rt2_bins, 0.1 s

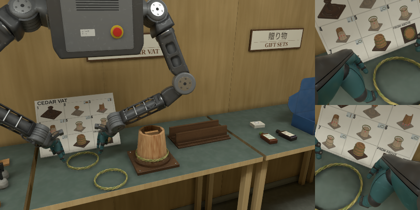R 118 24 56, 1 31 -95, 100 1 1, 32, tips 15 14 124, 15 79 125, 7 44 74, -10 40 66. L 118 198 49, 0 -32 -95, -100 -1 0, 32, tips 15 -14 124, 15 -79 125, 6 -44 74, -10 -40 66. Base. Camera -1056 124 692, 89 -31 -33, -34 -94 -1

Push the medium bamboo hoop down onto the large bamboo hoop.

0 128 128 128 128 128 128 169 128 128 128 128 128 128 128 128 128 128 128 128 128 128 128 128 128 128 169 128 128 128 128 128 128 128 128 128 128 128 128 128 128 128
